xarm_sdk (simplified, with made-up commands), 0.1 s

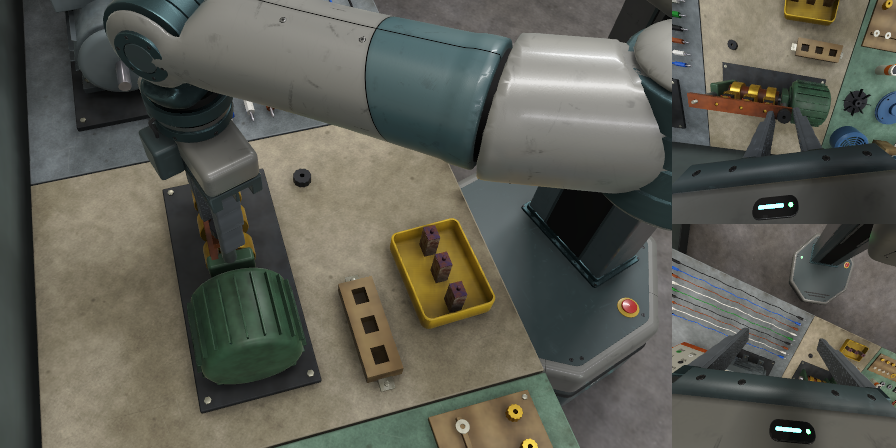R 322 -301 399, 0 0 -100, 0 100 0, 128. L 714 18 192, 0 0 -100, -3 100 0, 35. Camera 809 380 763, -29 -45 -85, -85 52 2
right.set_servo_cartesian([322.4, -300.7, 398.7, 179.8, -0.1, 179.9])
right.set_gripper_position(850)
left.set_servo_cartesian([714.0, 18.0, 191.9, 179.8, 0.1, -178.4])
left.set_gripper_position(230)

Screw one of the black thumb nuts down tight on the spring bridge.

right.set_servo_cartesian([322.5, -300.6, 398.6, 179.9, -0.1, 179.9])
left.set_servo_cartesian([713.4, 17.8, 191.8, 179.7, 0.1, -144.4])
